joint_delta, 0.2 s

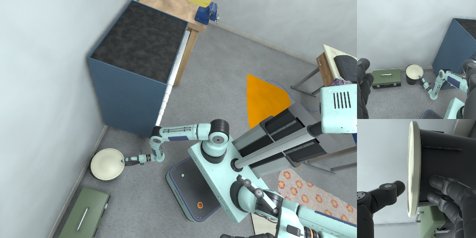R joints 47 106 -9 75 118 118 -51, 547 -467 276, 93 -35 -12, -12 4 -99, 39, tips 0 -31 176, 15 31 178, -15 31 178. L joints -53 -24 -15 115 -9 52 59, 390 49 1185, 45 -75 -48, -78 -59 19, 152, tips 0 92 177, 15 -91 178, -15 -91 178. Torso joints 289. Camera 670 -112 1732, -44 -29 -85, -82 52 25

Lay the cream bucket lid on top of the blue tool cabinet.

R500500500500500500500491t500504500i500495500m500495500
